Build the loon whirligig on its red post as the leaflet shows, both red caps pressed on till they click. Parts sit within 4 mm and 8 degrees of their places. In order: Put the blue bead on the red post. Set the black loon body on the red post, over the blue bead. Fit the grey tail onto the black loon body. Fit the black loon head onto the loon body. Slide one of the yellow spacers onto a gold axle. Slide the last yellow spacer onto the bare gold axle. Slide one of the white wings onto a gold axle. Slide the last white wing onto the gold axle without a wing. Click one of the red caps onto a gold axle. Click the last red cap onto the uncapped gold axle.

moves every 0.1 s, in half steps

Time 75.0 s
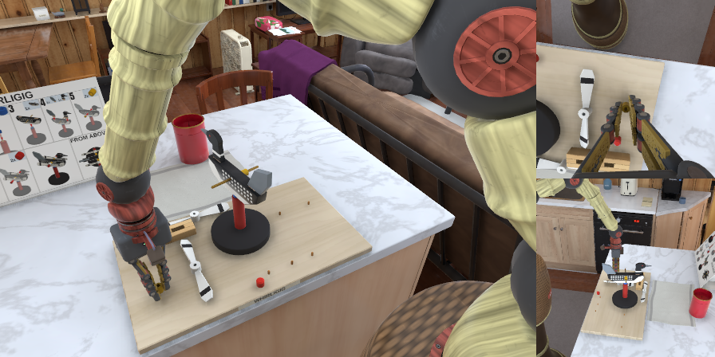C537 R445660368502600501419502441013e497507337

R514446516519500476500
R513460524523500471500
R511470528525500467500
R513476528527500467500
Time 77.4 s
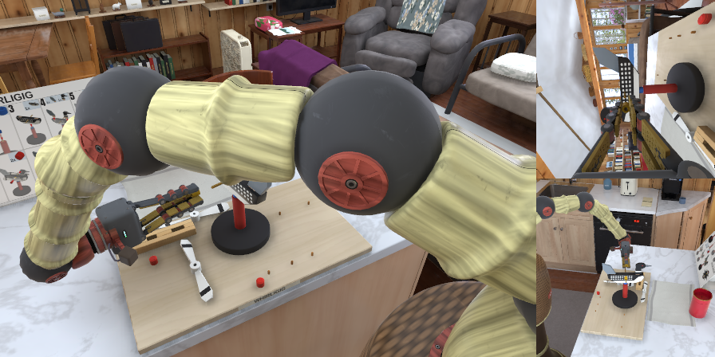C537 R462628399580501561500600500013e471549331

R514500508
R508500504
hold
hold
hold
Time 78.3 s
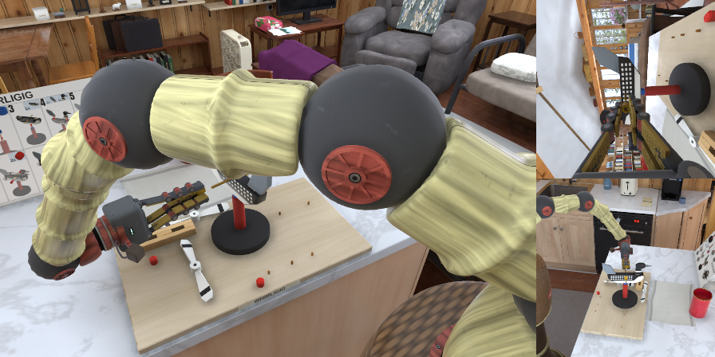C537 R465627401580500560500600500013e472548332

R516500502
R514500502
R514500502500502500500
R514500502
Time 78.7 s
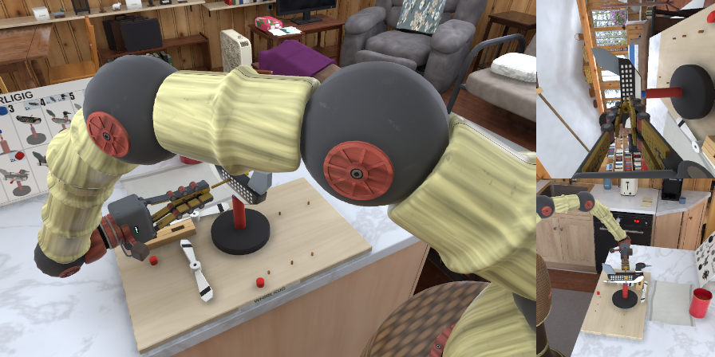C537 R467627401581500559500600500013e473547333

R514500502
R514500502
R514500504
R514500506
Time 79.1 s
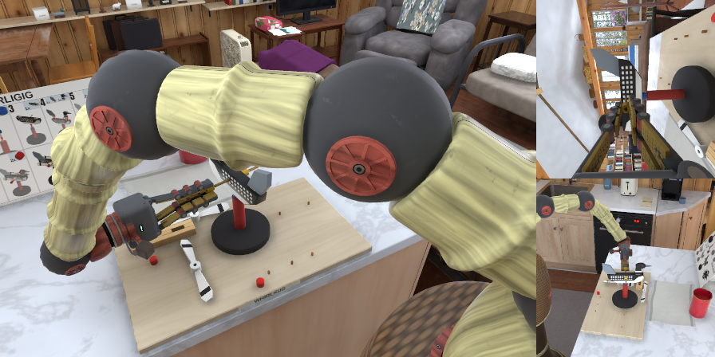C537 R469627402581500559500600500013e474546334

R512502506
R512502506
R512500506
R512500506
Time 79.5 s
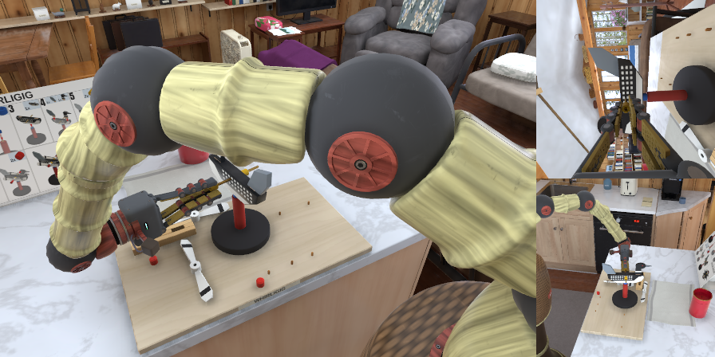C537 R471627404581500559500600500013e475545335

R512500506
R512502506
R514500506
R514500504
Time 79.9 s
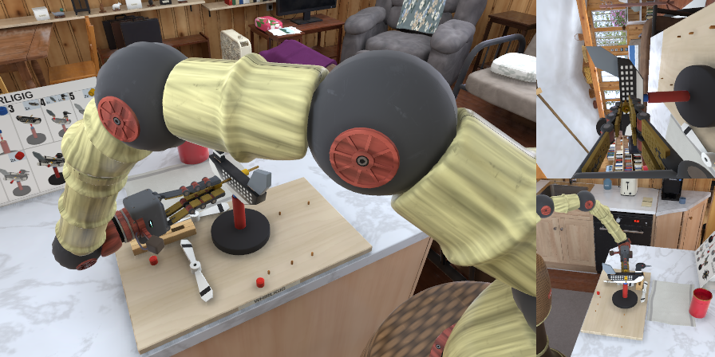C537 R473627405581500559500600500013e475545336

R512500504
R512502506
R512500506
R512500506
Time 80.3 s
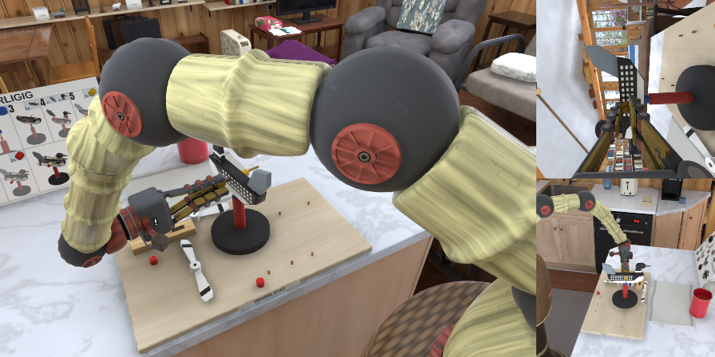C537 R475627406581500559500600500013e476544337

R512500504
R514502506
R512502506
R512502506
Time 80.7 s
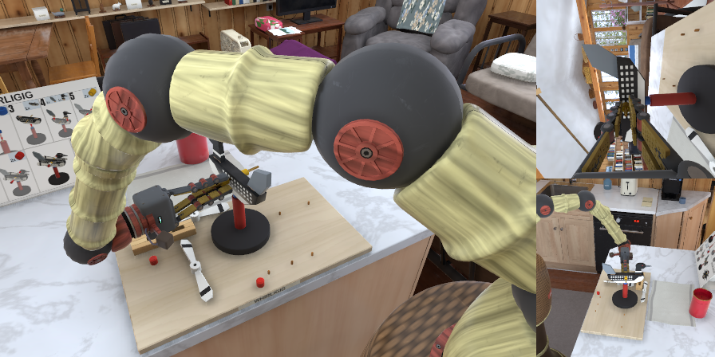C537 R477627408581500559500600500013e477544338

R512500506
R514500506
hold
R506500502
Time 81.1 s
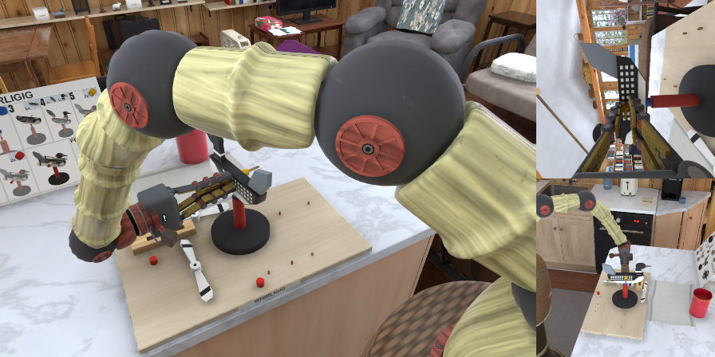C537 R478627409581500559500600500013e478543339

hold
hold
hold
hold
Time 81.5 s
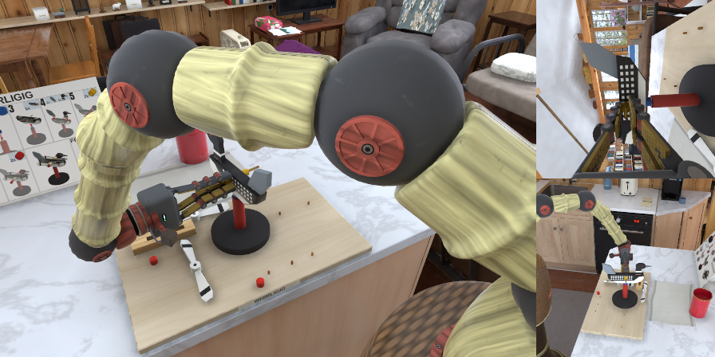C537 R478627409581500559500600500013e478543339

hold
hold
hold
hold
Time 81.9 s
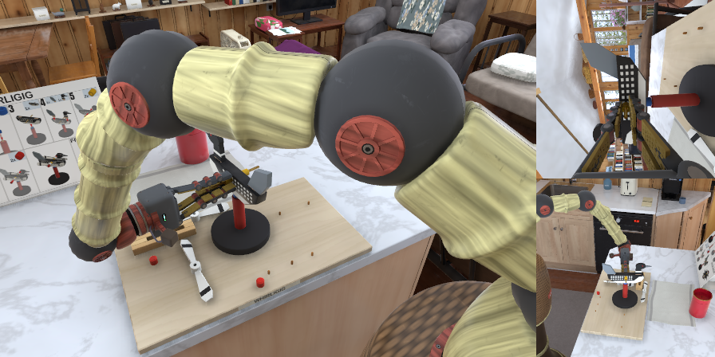C537 R478627409581500559500600500013e478543339

hold
hold
hold
hold
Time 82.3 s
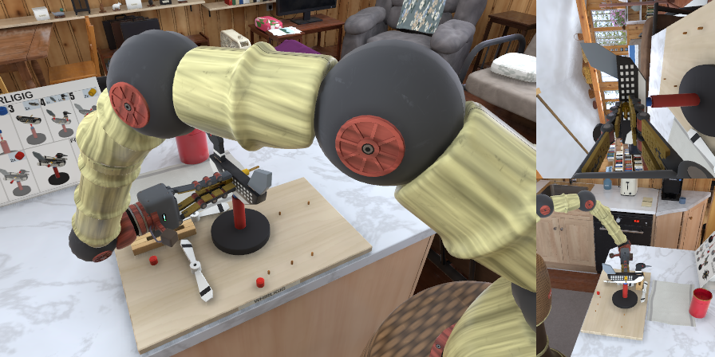C537 R478627409581500559500600500013e478543339

hold
hold
hold
R504502498500500500518
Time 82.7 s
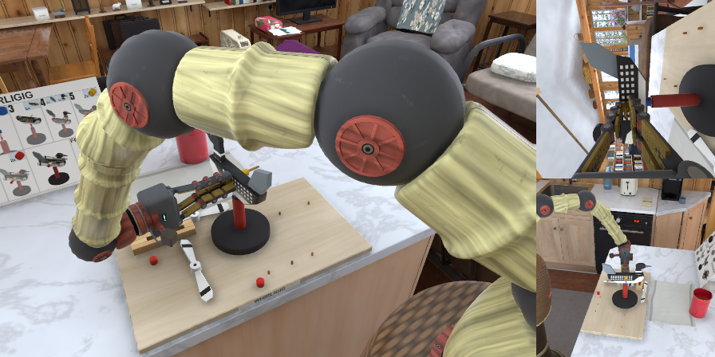C537 R478627409581500559500600500013e478543339

hold
hold
hold
hold
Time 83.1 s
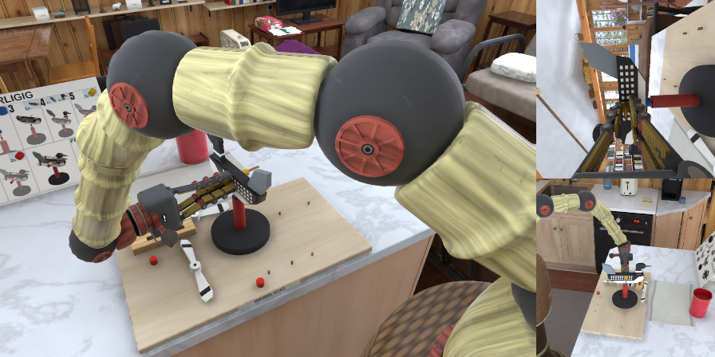C537 R478628409581500559500600500017e478543339

hold
hold
hold
R500500496
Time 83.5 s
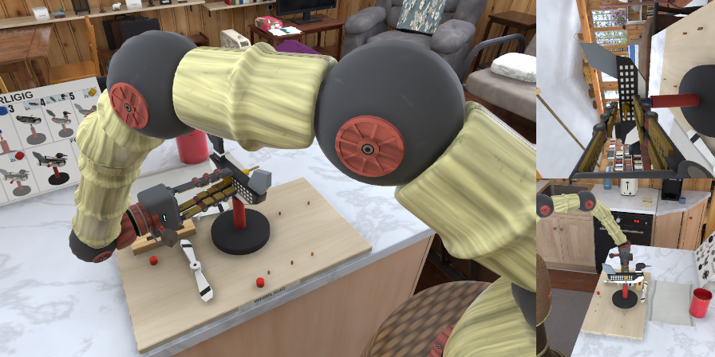C537 R478628409581500559500600500031e478543339

R482500484
R459500469500500502505
R439504458502504506500
R431508456504508510500
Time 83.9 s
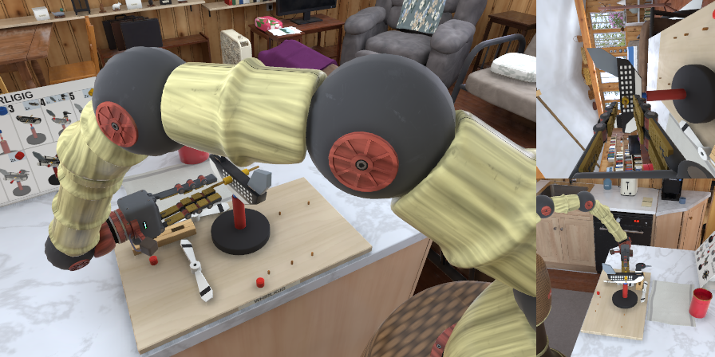C537 R468628403582502558497600501031e474546335

R447512479504514518500
R470516501505520526500
R490518518507524530500
R498520520507524532500
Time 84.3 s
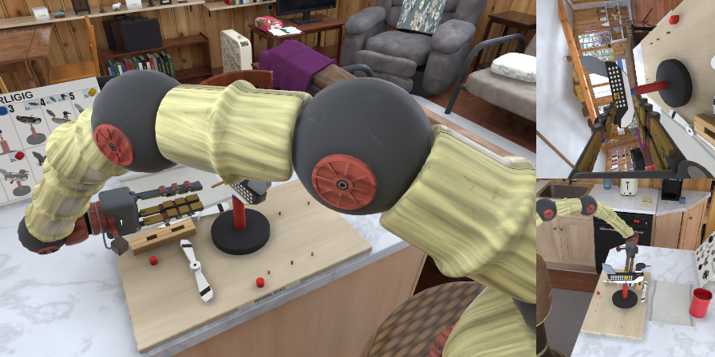C537 R461631403588515546480598507036e473552337

R500516518507524532500
R500516516507524532500
R498518514507524530500
R500518516507524530500
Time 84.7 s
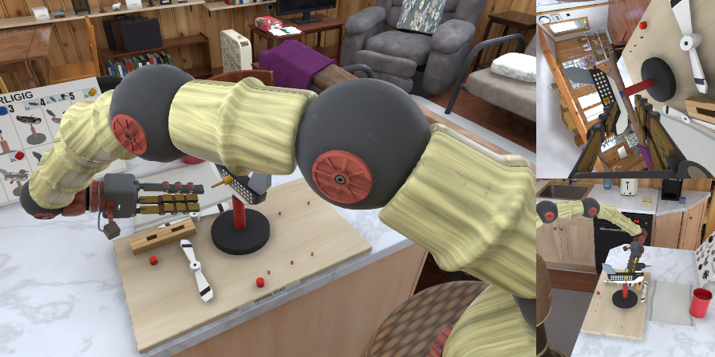C537 R460635406589532531462591517036e475553342

R500518516507524530500
R502516518507524532500
R500518516507524532500
R500518516507524532500
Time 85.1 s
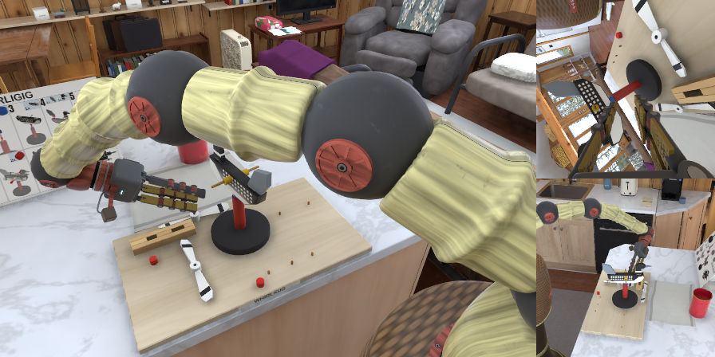C537 R460639410585550518447579530036e478551348

R500518516507524532500
R500516516507524532500
R500516516507524530500
R500518516507524530500
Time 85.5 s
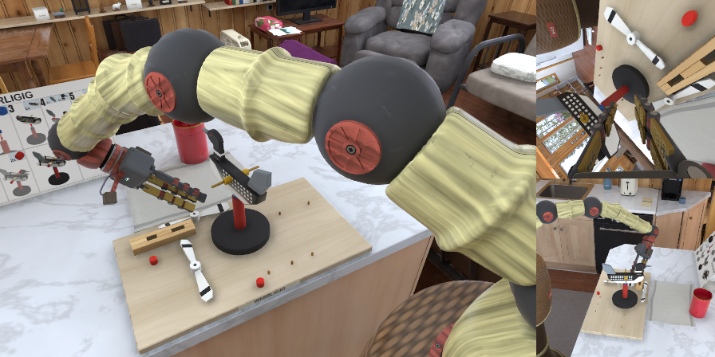C537 R459642413576564509439567542036e483546354

R498518518507524532500
R498516518507524532500
R498516516507524532500
R498516516507524532500
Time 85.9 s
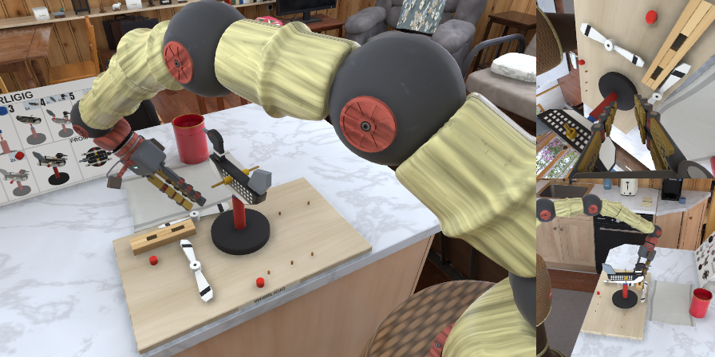C537 R458646417559581500434548559036e488540358

R498516516507524532500
R498516518507524532500
R498518518509524532500
R498518518509524530500
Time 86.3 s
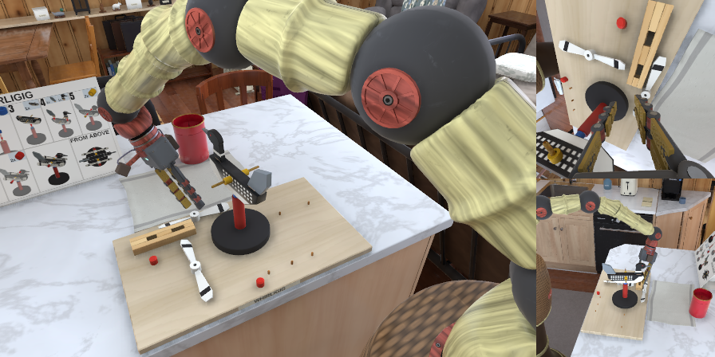C537 R457649421539592497437529572036e495533361

R498516516507524530500
R498516516507524532500
R498516516507524532500
R498514518507524532500
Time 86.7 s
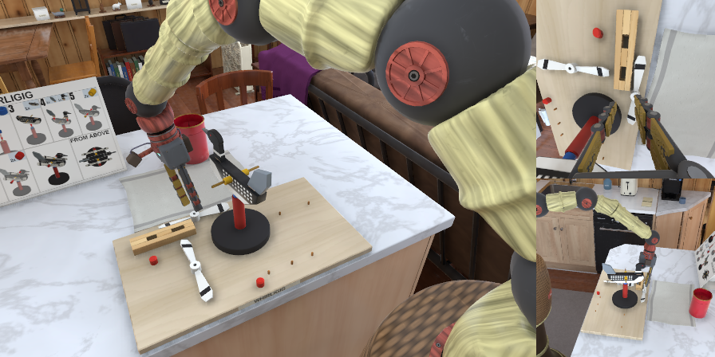C537 R455653425518598497447512584036e502526363

R498512516507520528500
R500512514505518524500
R498510508504512518500
R500506506502508512500
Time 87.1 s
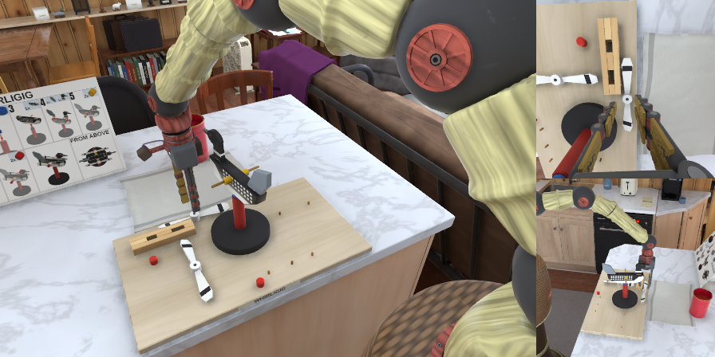C537 R455655427503600499455502589036e508523364

R500502504502506506500
R502502502502504504500
hold
hold
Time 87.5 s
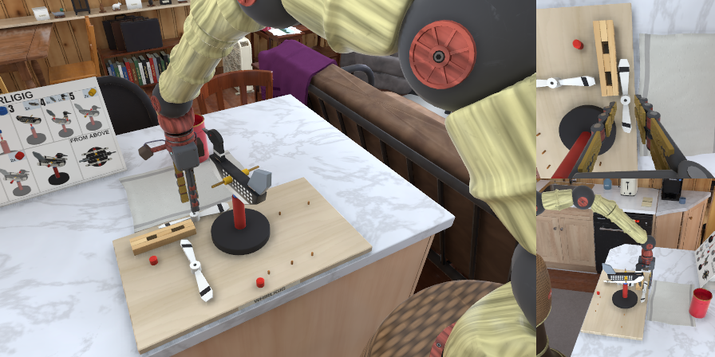C537 R454655428500600500457500590036e509522364

hold
R502516498
R502530498
R502540498
R502538500
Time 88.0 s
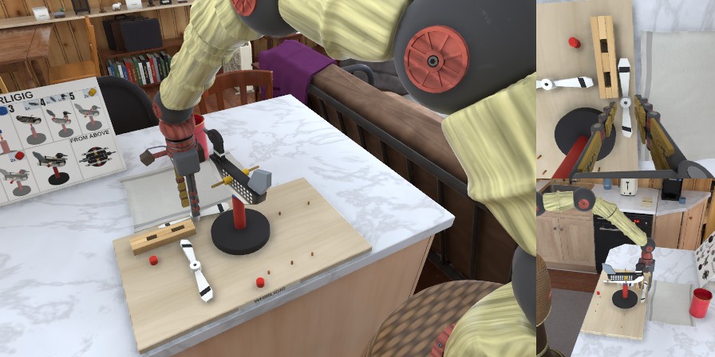C537 R454660428500600500457500590036e508525365

R502534498
R502524498
R502510500
R504504498
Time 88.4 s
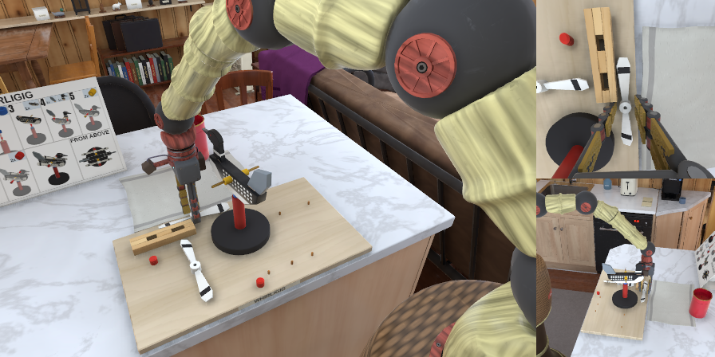C537 R454665428500600500457500590036e507529366

hold
R504500498500500500464
hold
hold
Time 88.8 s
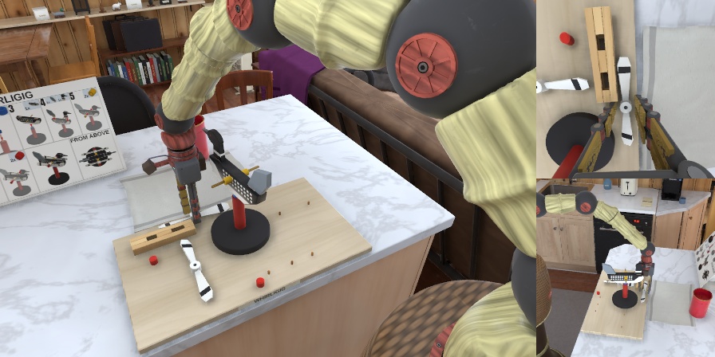C537 R454665428500600500457500590036e507529366

R502502500
hold
Re494494510
hold
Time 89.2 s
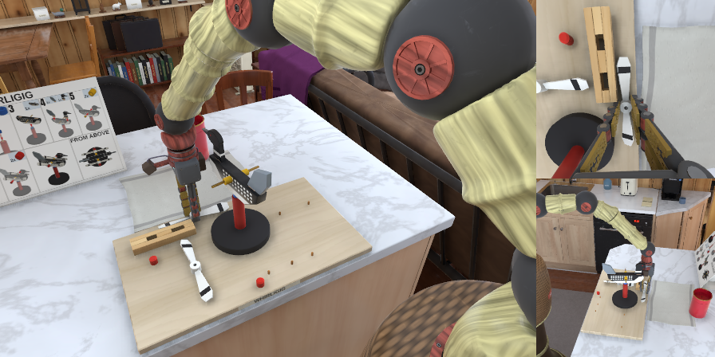C537 R454665428500600500457500590022e506529367

hold
hold
hold
hold
